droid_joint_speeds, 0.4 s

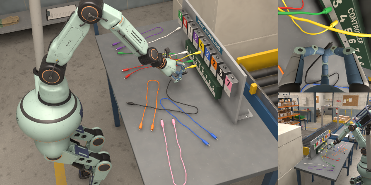R joints 15 21 114 114 18 -62, 579 -90 920, 69 8 -72, 39 -88 27, 0, tips 0 -8 133, 5 3 130, -8 7 134. Torso joints 218. Base. Camera 71 -1322 2088, 16 70 -70, 96 -28 -6

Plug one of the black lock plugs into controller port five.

[0.00, 0.06, -0.06, 0.03, 0.01, 0.07, 1.00, 0.000, -0.007, 0.006, 0.008, 0.006, 0.009, -0.010, 0.005, 0.011, 0.000, 0.000, 0.000, 0.000]
